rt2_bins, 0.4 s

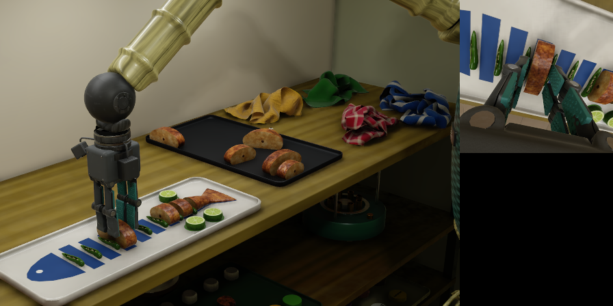R 786 165 51, -1 1 -100, -52 -85 0, 32. Base. Camera 353 1331 656, 18 -92 -36, -98 -19 0

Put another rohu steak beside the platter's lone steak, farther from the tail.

0 128 128 137 128 128 128 177 128 128 128
